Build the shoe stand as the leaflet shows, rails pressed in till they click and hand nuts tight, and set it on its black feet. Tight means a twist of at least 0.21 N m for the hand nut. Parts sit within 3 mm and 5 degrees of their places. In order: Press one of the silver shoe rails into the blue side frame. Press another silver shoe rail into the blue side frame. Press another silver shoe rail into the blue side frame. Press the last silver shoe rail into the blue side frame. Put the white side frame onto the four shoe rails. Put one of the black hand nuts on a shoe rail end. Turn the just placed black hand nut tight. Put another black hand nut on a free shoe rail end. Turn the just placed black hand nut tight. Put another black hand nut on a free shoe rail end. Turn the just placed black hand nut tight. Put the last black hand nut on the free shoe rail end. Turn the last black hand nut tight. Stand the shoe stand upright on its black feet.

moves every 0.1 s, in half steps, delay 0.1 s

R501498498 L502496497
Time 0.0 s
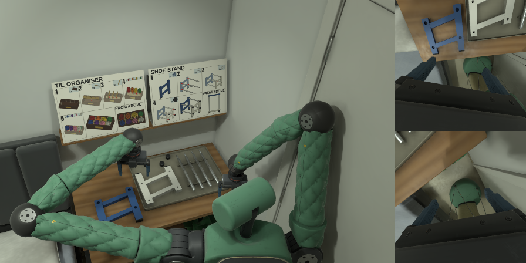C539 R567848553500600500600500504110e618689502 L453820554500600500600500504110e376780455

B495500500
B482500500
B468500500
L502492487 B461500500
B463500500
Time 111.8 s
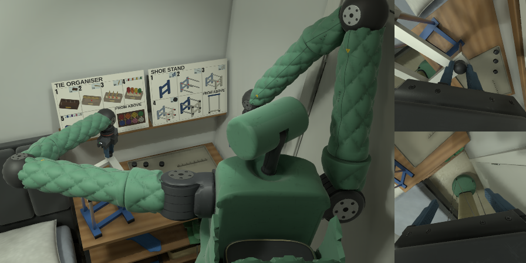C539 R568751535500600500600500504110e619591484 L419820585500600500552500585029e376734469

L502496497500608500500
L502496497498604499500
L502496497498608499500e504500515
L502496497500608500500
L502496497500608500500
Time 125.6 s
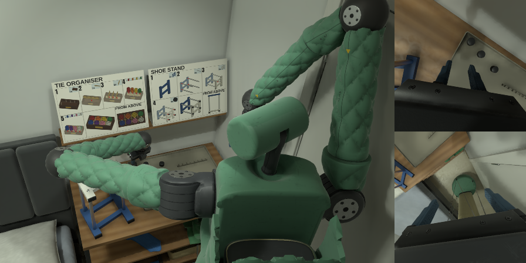C539 R568751535500600500600500504110e619591483 L445866623478593530578498563040e399761509

L479572574506504509500
L484558558505502506500
L488542543
L491524526
L496512512
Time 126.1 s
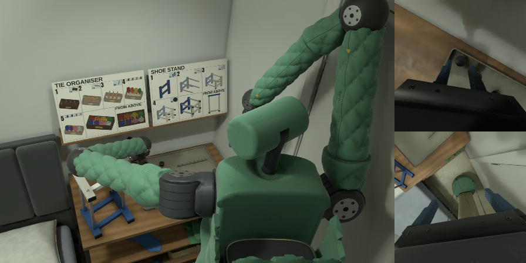C539 R568751535500600500600500504110e619591483 L440884639474590534579500561040e411771519

L499500504
hold
L501496498
hold
hold
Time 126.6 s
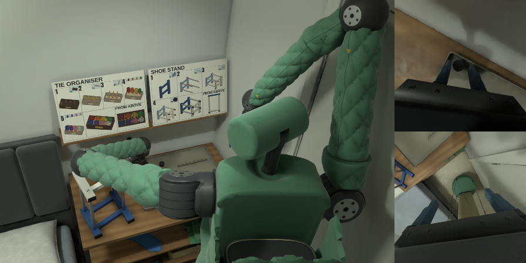C539 R568751535500600500600500504110e619591483 L440885641474590535579500561040e412771520

hold
Le512498517
Le514484525
Le514474531
Le515470534
Le517466538
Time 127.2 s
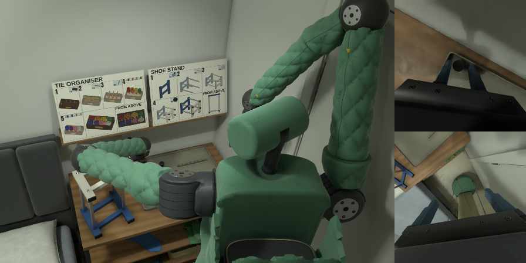C539 R568751535500600500600500504110e619591483 L440885641474590535580500561040e412765524

Le520468537
Le521472536
Le522472537
Le522476531
hold
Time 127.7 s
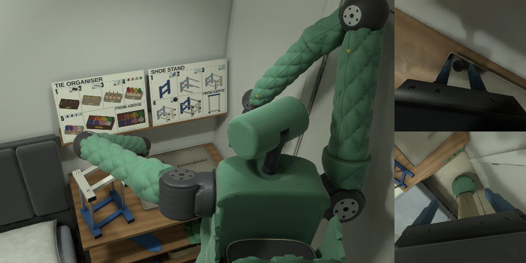C539 R568751535500600500600500504110e619591483 L439885641474590535580500561040e414754531

hold
hold
hold
L502508497
L502518497
